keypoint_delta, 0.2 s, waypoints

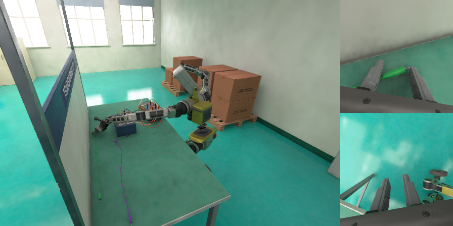R 152 596 1965, 9 98 19, 88 0 -47, 24. L -652 839 1257, -76 64 10, 13 0 99, 48. Base. Camera 858, 1 46 89, 100 -2 0

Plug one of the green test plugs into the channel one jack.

R500500500 L500504500 B500500500
